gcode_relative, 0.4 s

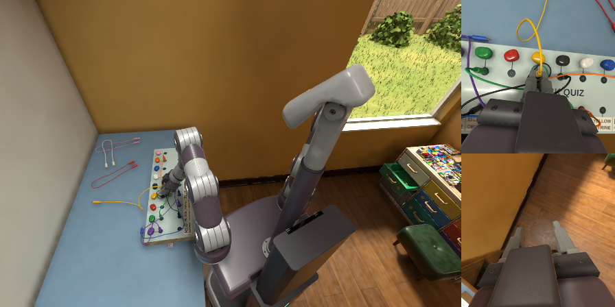R 235 -517 259, 26 -48 -84, -95 -28 -13, 60. L 480 255 92, 25 52 -82, 90 -43 0, 11. Base. Camera -250 337 1043, 60 -38 -70, -50 -87 5

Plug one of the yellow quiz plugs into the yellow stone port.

T2 G91 G1 X-0.3 Y0.1 Z-4.4 A0.0 B0.0 C0.0 S0.0
